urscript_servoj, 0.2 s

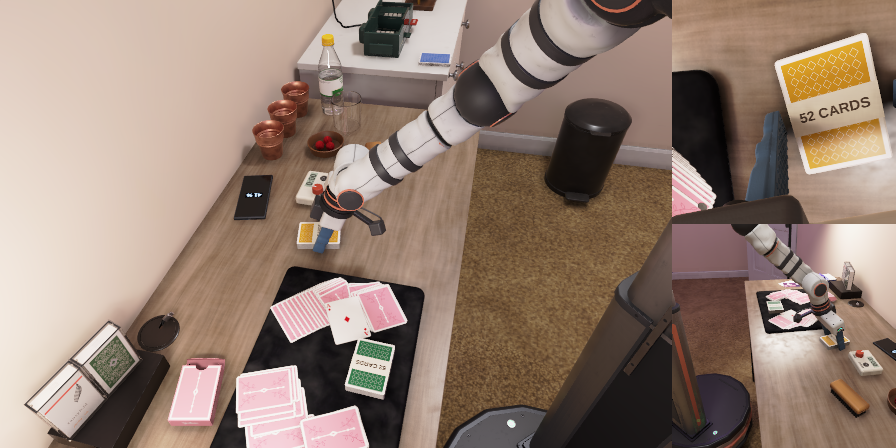R joints -11 38 49 56 -28 -2, 240 -534 19, 32 -17 -93, -53 -85 -3, 81. Torso joints 938. Camera 489 78 731, -30 -64 -70, -87 48 -6
servoj([-0.1958, 0.6695, 0.8634, 0.9691, -0.4918, -0.0278])
rq_move(40)
set_torso([0.938])

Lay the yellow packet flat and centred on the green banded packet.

servoj([-0.1656, 0.6681, 0.8153, 0.9948, -0.4917, -0.0760])
rq_move(61)
